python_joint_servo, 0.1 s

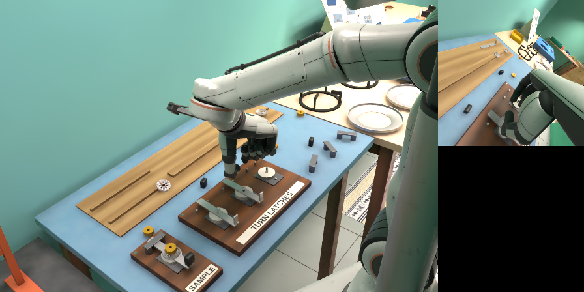R joints -30 -6 126 -63 77 86, 473 90 69, -1 0 -100, 53 -85 0, 12, tips 24 43 154, 25 90 156, 9 62 105, -14 57 94, -30 56 84. Torso joints 359. Base. Camera -288 490 736, 75 -34 -57, -44 -90 -4
arm.servo_j([-0.529, -0.099, 2.202, -1.098, 1.342, 1.502])
arm.gripper.move(0.012)
arm.move_thumb(0.024, 0.043, 0.154)
arm.move_index(0.025, 0.090, 0.156)
arm.move_middle(0.009, 0.062, 0.105)
arm.move_ring(-0.014, 0.057, 0.094)
arm.move_little(-0.030, 0.056, 0.084)
torso.move(0.359)
base.move(0.000, 0.000, 0.000)

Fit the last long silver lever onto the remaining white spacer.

arm.servo_j([-0.427, -0.088, 2.171, -1.075, 1.170, 1.359])
arm.move_index(0.025, 0.090, 0.157)
arm.move_middle(0.009, 0.062, 0.106)
